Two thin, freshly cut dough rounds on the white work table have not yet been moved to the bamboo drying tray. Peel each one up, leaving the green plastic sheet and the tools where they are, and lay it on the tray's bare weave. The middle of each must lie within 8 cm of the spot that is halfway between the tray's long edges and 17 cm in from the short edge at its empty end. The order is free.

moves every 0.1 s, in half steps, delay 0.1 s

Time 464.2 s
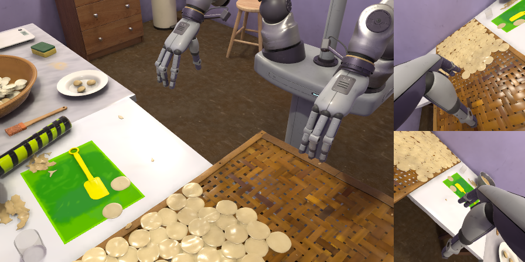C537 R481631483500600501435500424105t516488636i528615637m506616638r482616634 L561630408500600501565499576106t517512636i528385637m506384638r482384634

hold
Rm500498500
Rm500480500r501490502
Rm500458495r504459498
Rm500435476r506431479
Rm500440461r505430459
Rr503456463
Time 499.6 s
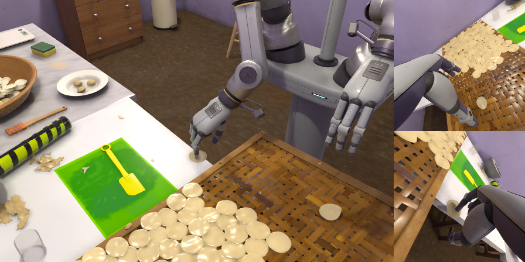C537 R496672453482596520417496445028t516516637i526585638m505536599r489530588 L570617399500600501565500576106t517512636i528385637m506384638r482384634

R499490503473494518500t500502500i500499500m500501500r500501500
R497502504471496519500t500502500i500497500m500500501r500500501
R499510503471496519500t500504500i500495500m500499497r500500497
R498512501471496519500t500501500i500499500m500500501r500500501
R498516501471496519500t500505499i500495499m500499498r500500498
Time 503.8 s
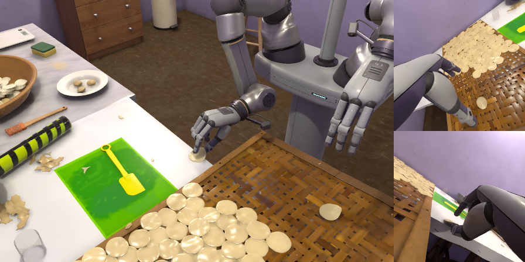C537 R492672447443574464438432460003t517533637i524570638m506537598r489531588 L570617399500600501565500576106t517512636i528385637m506384638r482384634

Rt500504500i500496500
Rt500504500i500496500
R503502501t499505500i499496500
Rt499505500i499496500
Rt499505500i499496500
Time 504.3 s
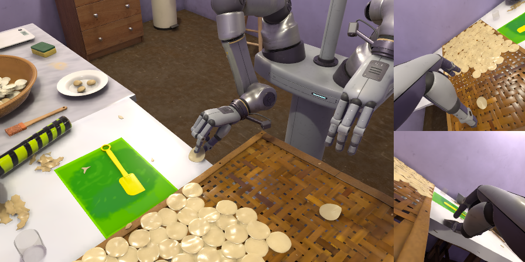C537 R493672448443574464438432460000t517538637i524564638m505537599r489531588 L570617399500600500565500576106t517512636i528385637m505384638r482384634

Rt499506499i499495500
Rt499507499i499495500
Rt499507499i499495500
Ri500495499
Rt499508499i499494498
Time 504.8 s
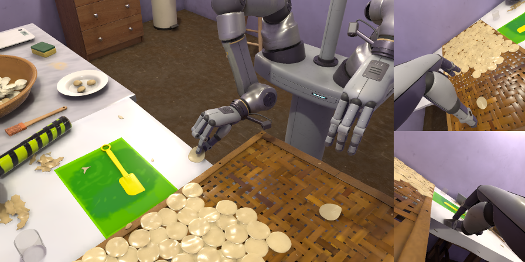C537 R493672448443574464438432460000t517541638i523558639m506538599r489531588 L570617399500600500565500576106t517512636i528385637m506384638r482384634

Rt499509499
Rt499507498i500497499
Rt500511497i500493498m500498497r500499498
Rt500512496i499490497m500498495r500498495
R501488497500498500500t500512496
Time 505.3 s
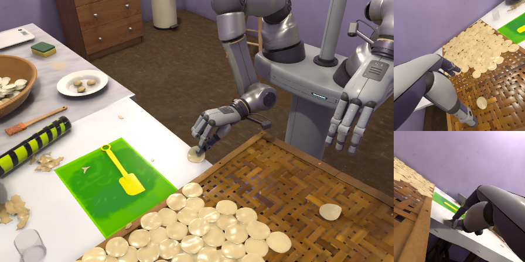C537 R493672448443574464438432460000t517542638i523558639m506538599r489531588 L570617399500600500565500576106t517512636i528385637m506384638r482384634

R500470491500496500500t500513496i499489496m500498495r500499495
R506458481500494500500m500498495r500499495
R518454469500490500500r500499495
R536454455502486499500m500498495r500499495
R548458445502484499500m500498495r500499495
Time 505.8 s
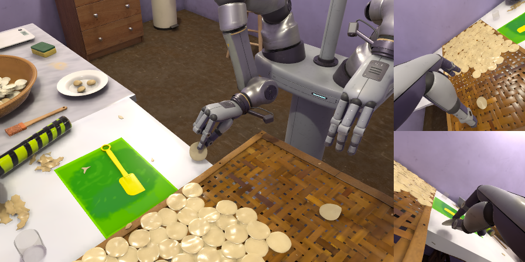C537 R495663442445574460441432456000t517542638i523557639m506537597r489528579 L570617399500600501565500576106t517512636i528385637m505384638r482384634

R562464440501482497500r500500495
R572474437501480497500m500498495r500500496
R577482439500480500500m500498495r500501497
R580490440500480500500
R583496443501478497500m500498495
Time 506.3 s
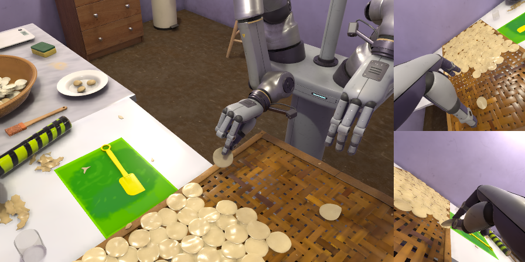C537 R511656427453575454447434447000t517542638i523557639m506537595r489528573 L570617399500600500565500576106t517512636i528385637m506384638r482384634

R583500447501478497500m500498495
R586508448501480497500m500498495
R587514450501480497500m500498495
R585520455500482500500m500498495
R582524459500484500500m500498495
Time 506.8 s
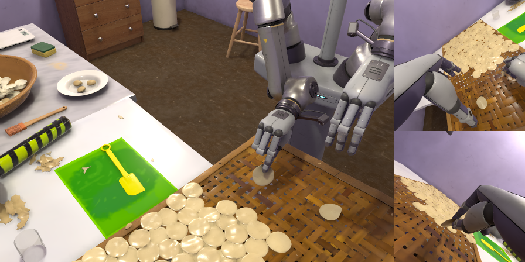C537 R535657412463576447457435437000t517542638i523557639m506536593r489529572 L570617399500600500565500576106t517512636i528385637m506384638r482384634

R575532467499488498500m500498495
R563534478m500498495
R550536488
R535534498500500500500m500498495
R521528503
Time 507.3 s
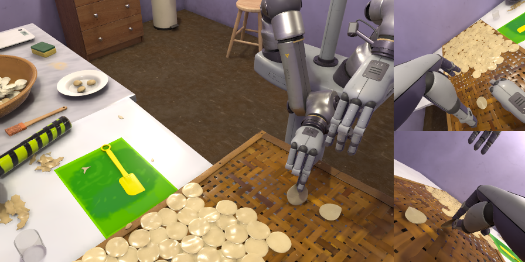C537 R554665404468576444462435434000t517542638i523557639m505535591r489529572 L570617399500600500565500576106t517512636i528385637m506384638r482384634

R512518505m500499496
R504510504t500510497i499492497m500499497r500500502
R502504504t500503498i500500499m500500503r500500508
Rt500496499i501507500m500501507r500502510
R500500500t499494499i501512501r500502510
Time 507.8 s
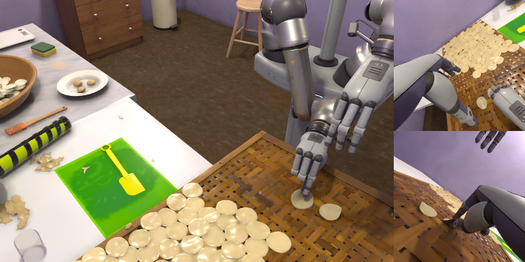C537 R557670404468576444462435434000t517542638i523558639m506534590r489529575 L570617399500600500565500576106t517512636i528385637m505384638r482384634

Rt499493499i501509499m500501506r500502509
Ri500503499m500502504r500501507
Rt499498500m500502504r500500504
Rt499498500i500501500
R502498504t499497500i500502500
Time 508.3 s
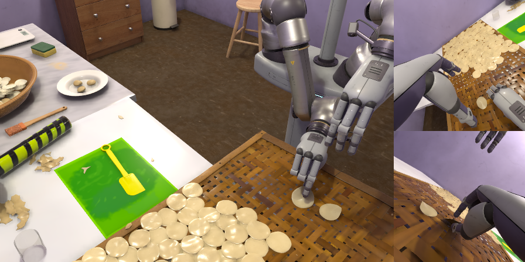C537 R557670404468576444462436433000t517536637i524567638m506536597r489531588 L570617399500600500565500576106t517512636i528385637m505384638r482384634

R505498511t499499500
R508496516t500496500i500504500
R510494520t500499500i500502500
R512488521t500495500i500505500
R511480517
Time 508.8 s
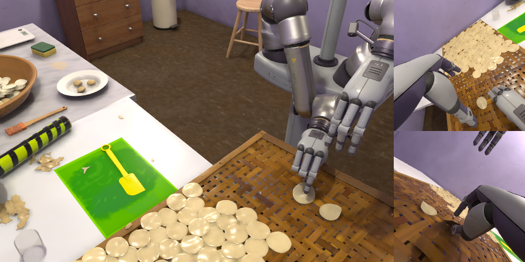C537 R558669408468576444462435434005t516532637i524571638m506536599r489531588 L570617399500600501565500576106t517512636i528385637m506384638r482384634

R507480510
R503492505
hold
hold
R502492504505500497500
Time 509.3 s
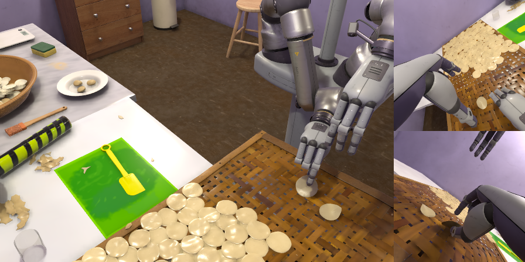C537 R560666410468576444462435434010t516529637i524574638m505536599r489531588 L570617399500600501565500576106t517512636i528385637m505384638r482384634

R504482509511500495500
R503472505516500492500
R498468496518500491500
R496470493516500492500
R496476493513500494500
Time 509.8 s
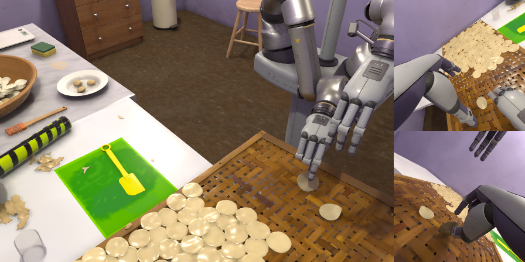C537 R560661411473583452459445427010t516529637i525574638m506536599r489531588 L570617399500600501565500576106t517512636i528385637m505384638r482384634

R497488495
hold
hold
hold
Rt505502500i500505501m500501501
Rt530514498i502527501m500508517r500503509
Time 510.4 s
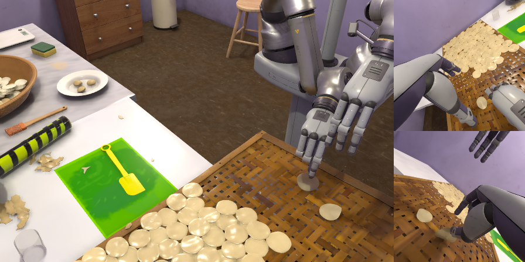C537 R560658410475587457458450424010t517529637i525575638m505536599r489531588 L570617399500600500565500576106t517512636i528385637m505384638r482384634

Rt552536484i505554491m500556543r498528537
Rt552556466i507570474m500602533r493584545
Rt526566452i506554472m500615500r490614517
Rt496556456i504533475r490602484
Rt486533474i502514487m500535479
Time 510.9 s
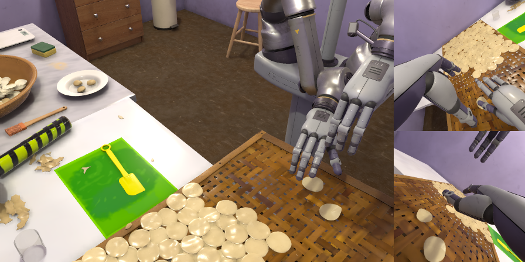C537 R560658410475587457458450424039t578591599i532649616m506644632r482623632 L570617399500600500565500576106t517512636i528385637m506384638r482384634

Rt489513490i500504496m500508494
Rt496497507i499493507m500482512r501495504
Rt492487516i498485515m500417521r505447527
Rt483480519i497473521m500378485r510390509
Rt475478514i498479516m500391453r510381465
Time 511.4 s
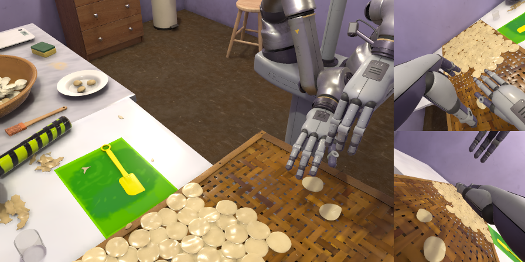C537 R560658410475587457458450424009t559605594i532647618m505615642r481630629 L570617399500600500565500576106t517512636i528385637m506384638r482384634

Rt480485510m500440443r506417441
Rt488493502i499491505
Rt497497501m500497488
Rt500498499m500499496
R504500507504500498500t500498500
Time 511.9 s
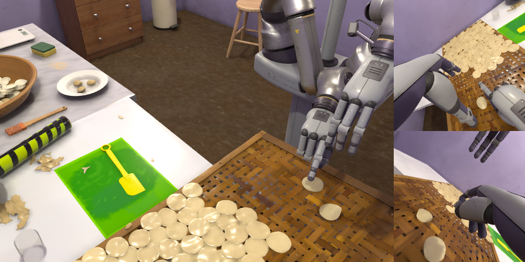C537 R560658410475587457458450424000t537587604i529625633m506528584r489525577 L570617399500600500565500576106t517512636i528385637m506384638r482384634

R511500521510500497500t500499500
R517500534516500496500t499499500
R521504543523502493500
R522506545530504492500
R524510544536502491500
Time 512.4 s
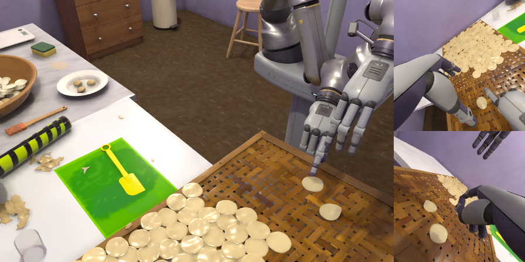C537 R564659419479593470455463419000t536586604i529624633m505527583r489524577 L570617399500600501565500576106t517512636i528385637m505384638r482384634

R522516540538502490500
R521520537538502490500
R520528530534502492500
R517534525526502494500
R512538521518502496500
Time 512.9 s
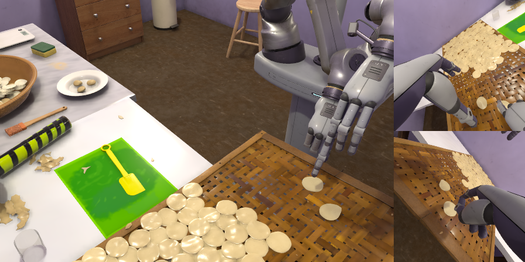C537 R570665430487599501452495413000t536585604i529624633m506527583r489524577 L570617399500600500565500576106t517512636i528385637m505384638r482384634

R505534515
R503526510
hold
hold
R500500500
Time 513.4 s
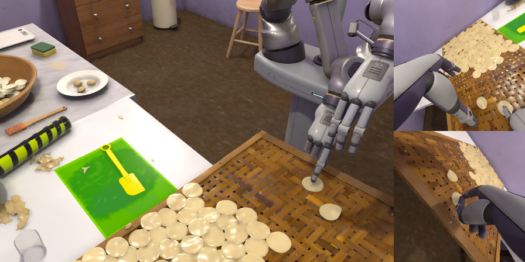C537 R572671433488599507451500413000t536585604i529624633m505527583r489524577 L570617399500600500565500576106t517512636i528385637m506384638r482384634

hold
R498504496
R493508490
R493510490
R497508495
R501506497
R500504500
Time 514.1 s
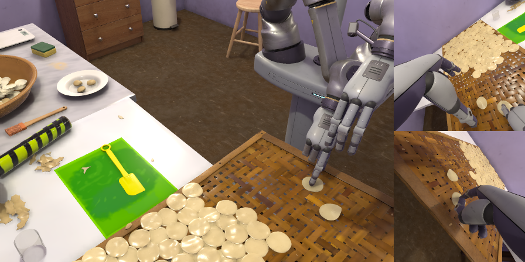C537 R571673431488599507451500413000t536585604i529624633m505527583r489524577 L570617399500600500565500576106t517512636i528385637m506384638r482384634

hold
hold
R496502496
R491502487
R484502477
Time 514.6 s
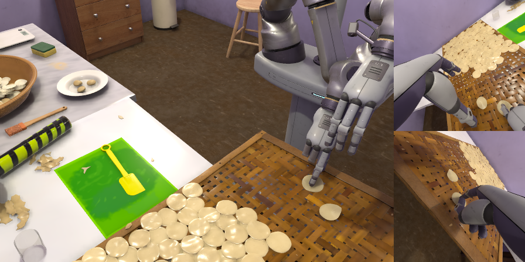C537 R570673430488599506451499413000t536585604i529624633m506527583r489524577 L570617399500600500565500576106t517512636i528385637m506384638r482384634

R478502469
R474502466
R473502464
R477502467
R479502472
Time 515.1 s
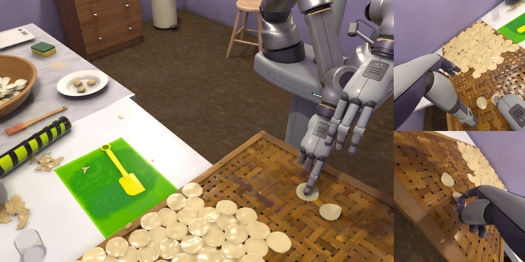C537 R565673423488599506451500413000t536585604i529624633m506527583r489524577 L570617399500600500565500576106t517512636i528385637m506384638r482384634

R487502482i500500499
hold
hold
hold
hold
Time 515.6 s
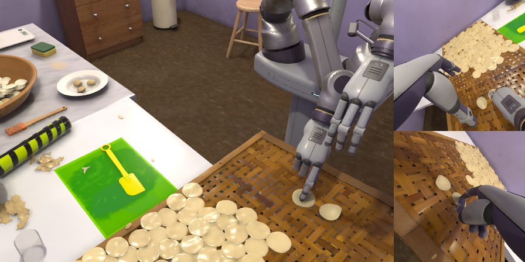C537 R562673419488599506451500413000t536585604i529624632m505527583r489524577 L570617399500600500565500576106t517512636i528385637m506384638r482384634

R500494500i500500501
R500488500
R498478501
R497472504
R491468509
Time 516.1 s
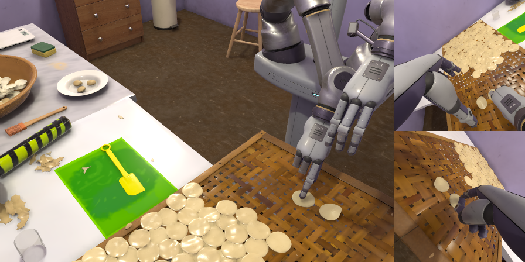C537 R561669419488599507451500413000t536585604i529624633m506527583r489524577 L570617399500600501565500576106t517512636i528385637m506384638r482384634

R487470513
R489482510
R497494504
hold
hold
R483494502
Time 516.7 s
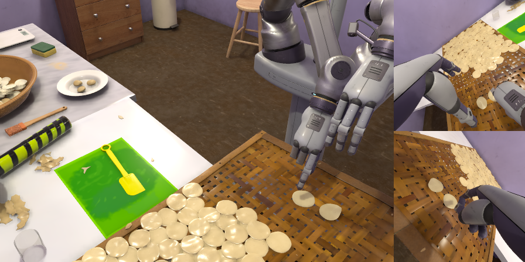C537 R559665421488599507451500413000t536585604i529624633m506527583r489524577 L570617399500600501565500576106t517512636i528385637m505384638r482384634

R463486507
R444482512501500502500
R429482515503498505500
R414484516504498507500
R406486518503498510500
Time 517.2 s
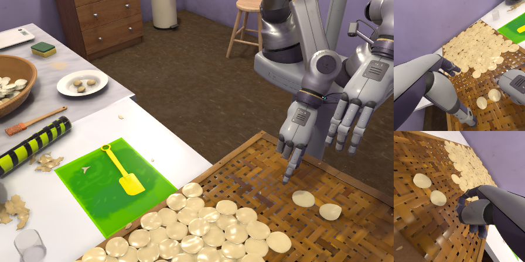C537 R548662423486599507451500413000t536585604i529624633m505527583r489524577 L570617399500600501565500576106t517512636i528385637m506384638r482384634

R400488519504498513500
R398490520504498513500
R399494521504498513500
R399496521504498513500
R398500520505498515500
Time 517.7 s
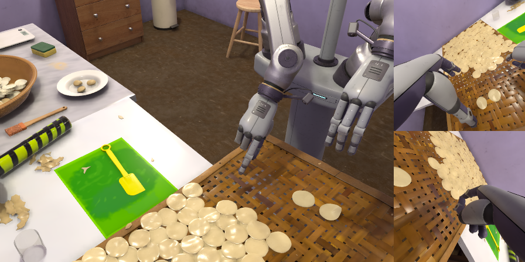C537 R521658429476596511453498412000t536585604i529624633m505527583r489524577 L570617399500600501565500576106t517512636i528385637m506384638r482384634

R400502519505498515500
R401502520505498515500
R401504520505498515500
R398508520505498515500
R398510520504498513500
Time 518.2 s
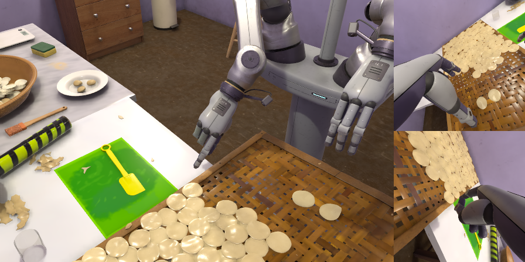C537 R493659435462591515455497411000t536585604i529624633m505527583r489524577 L570617399500600500565500576106t517512636i528385637m505384638r482384634

R401512520504498513500
R400514519504498513500
R400518519504498513500
R401522520504498513500
R402526520504498512500
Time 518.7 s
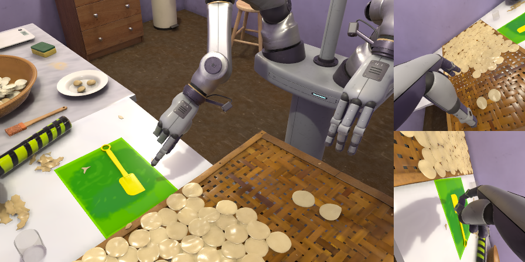C537 R462663442450585519458496409000t536585604i529624633m505527583r489524577 L570617399500600500565500576106t517512636i528385637m506384638r482384634

R406530518503498510500
R417532517502500508500
R435532512
R454528507
R471522505
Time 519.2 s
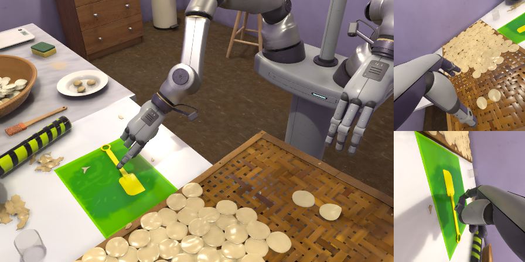C537 R442670446445581521458495409000t536585604i529624633m505527583r489524577 L570617399500600500565500576106t517512636i528385637m506384638r482384634

R486512503
hold
hold
hold
R498502501
R497508499
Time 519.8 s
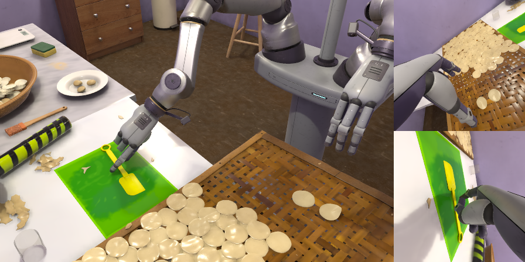C537 R438673447445581521458495409000t536585604i529624633m506527583r489524577 L570617399500600500565500576106t517512636i528385637m505384638r482384634

R497512499
R498512501
R498508501
R500506500
hold
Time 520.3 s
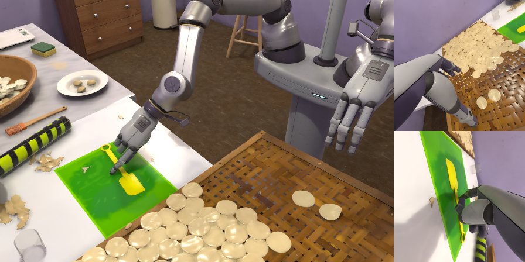C537 R437675447445581521458495409000t536585604i529624633m506527583r489524577 L570617399500600500565500576106t517512636i528385637m506384638r482384634

hold
R497504499
R490504498
R479504497
R469502495
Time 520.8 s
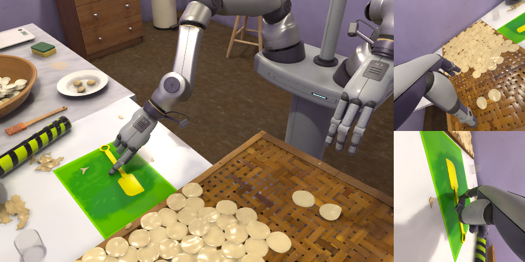C537 R436676447445581520458494409000t536585604i529625633m505527583r489524577 L570617399500600500565500576106t517512636i528385637m505384638r482384634

R462502492
R458502492i500498500
R456502493
R454502494
R458502492
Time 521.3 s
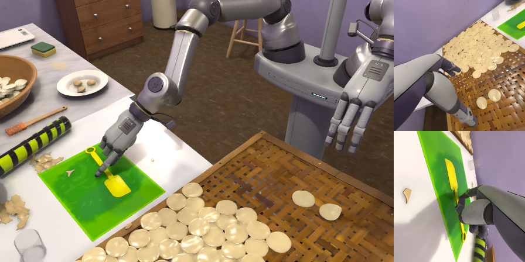C537 R425676445445581520458495409000t536585604i529624632m506527583r489524577 L570617399500600500565500576106t517512636i528385637m506384638r482384634

R458502492i500499501
R465502493
R472502494
R482502496
hold
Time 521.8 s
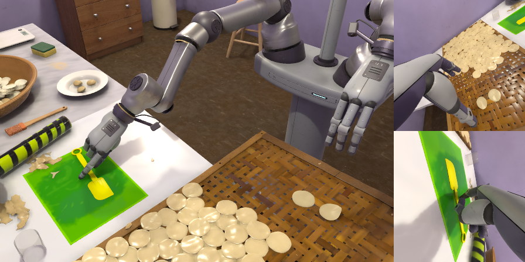C537 R416676443445581520458495409000t536585604i529624632m505527583r489524577 L570617399500600500565500576106t517512636i528385637m505384638r482384634

R498502501
hold
hold
R501492502500500500500
R503480505
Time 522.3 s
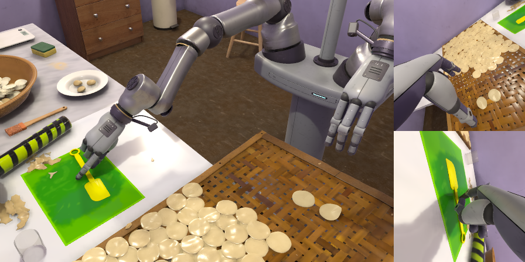C537 R415676443445581520458494409000t536585604i529624633m506527583r489524577 L570617399500600500565500576106t517512636i528385637m505384638r482384634

R505462511
R511448517499500498500i500501500
R518434531496504493500
R527428545494506487500
R531430554490506485500
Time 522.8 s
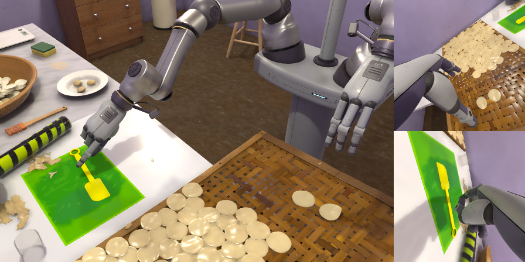C537 R417665447446582520457494410000t536585604i529624633m506527583r489524577 L570617399500600501565500576106t517512636i528385637m505384638r482384634

R536434563488508481500
R538442568488510481500
R541448569491508482500
R536458563492506484500
R530466552494506487500
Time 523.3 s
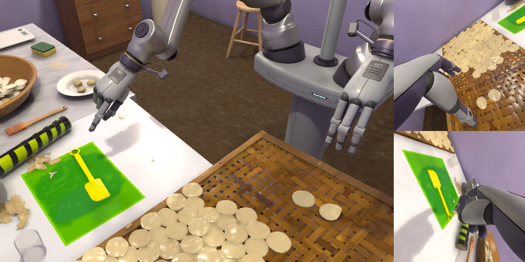C537 R428648463460590514451492413000t536585604i529624633m506527583r489524577 L570617399500600501565500576106t517512636i528385637m506384638r482384634

R521476538496506491500
R516484528
R509494513498500496500
R503498505499500498500
hold
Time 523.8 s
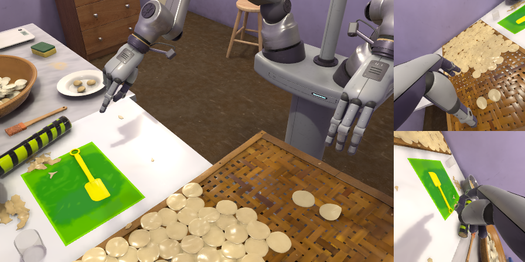C537 R433642472466593511447491415000t536585604i529624633m506527583r489524577 L570617399500600501565500576106t517512636i528385637m506384638r482384634

hold
hold
Rt500493508i500498500m500502506r500500501
Rt497473524i500496502m500514527r500503511
Rt490432535i499493504m500543548r498530547
Rt487421526i499493504m500573548r495568557
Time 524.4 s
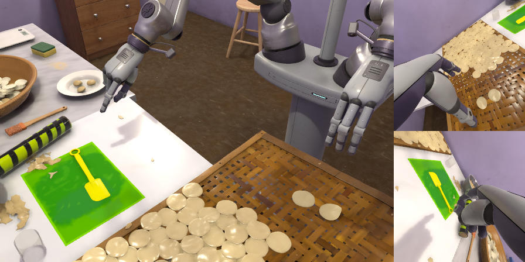C537 R433642472466593511447491416000t536578613i529623633m506530591r489525579 L570617399500600500565500576106t517512636i528385637m506384638r482384634

Rt486435511m500573529r493586542
Rt489462498i500497501
Rt493480496m500521500
Rt496488497m500508499r499511498
hold
